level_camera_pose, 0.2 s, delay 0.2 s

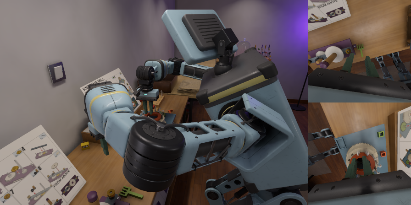R -45 441 863, 3 100 -1, -94 3 33, 18. L -165 410 525, 1 100 0, 73 -1 68, 34. Base. Camera 620, -1 41 91, 100 4 0
R489610466503600499406503533018 L459602381501600500573499568034 B500500500

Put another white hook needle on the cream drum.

R492607489502600499417502555018
